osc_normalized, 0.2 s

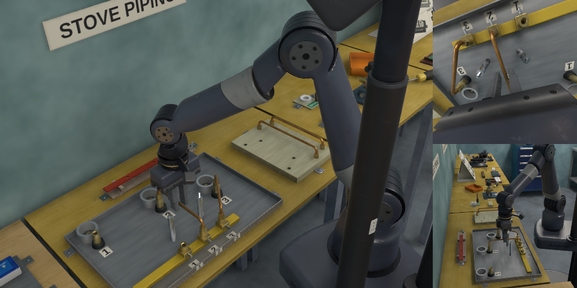R 332 341 75, 0 0 -100, -30 95 0, 18. Base. Camera -467 599 842, 74 -34 -59, -45 -89 -5

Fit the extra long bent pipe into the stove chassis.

[0.032, -0.096, 0.149, -0.004, 0.003, 0.001, 0.38, 0.000, 0.000, 0.000]
